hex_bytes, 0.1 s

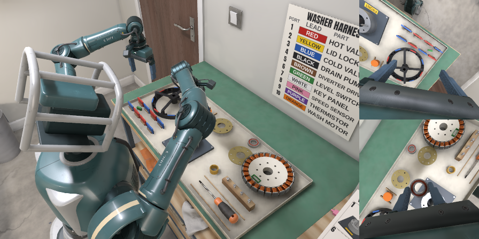R 52 711 808, 40 91 -7, -18 0 -98, 46. L -205 643 1027, 0 100 -1, -79 0 61, 110. Base. Camera 878, -5 67 74, 100 7 0

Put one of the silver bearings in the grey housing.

71F87C7B37BC7FC893AB8800800800800800800000800800800
